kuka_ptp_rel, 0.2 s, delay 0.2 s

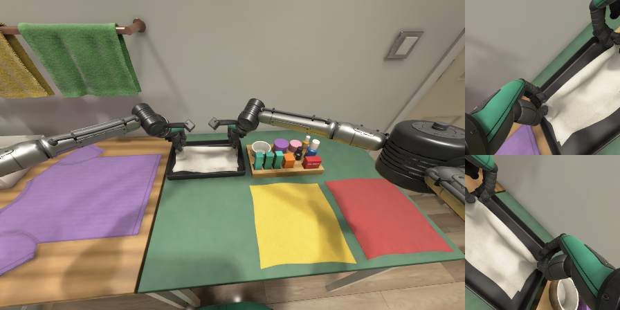R joints 88 28 -91 78 54 -56 51, 644 -63 848, -1 0 -100, 98 18 -1, 0, tips 15 45 122, 23 56 125, 5 54 123, -11 43 56, -22 42 51. L joints 87 38 -90 82 57 -53 44, 646 145 844, -1 1 -100, -99 17 1, 0, tips 17 -46 121, 24 -58 125, 5 -54 124, -10 -43 56, -22 -42 51. Torso joints 228. Base. Head -5 36. Camera 149 -8 1283, 71 -7 -70, -9 -100 1

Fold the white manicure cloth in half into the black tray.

R: PTP_REL {A1 -0.75, A2 -1.29, A3 0.06, A4 -2.87, A5 0.22, A6 1.28, A7 -1.27}
L: PTP_REL {A1 -0.61, A2 -1.60, A3 0.08, A4 -3.04, A5 0.40, A6 1.09, A7 -1.29}
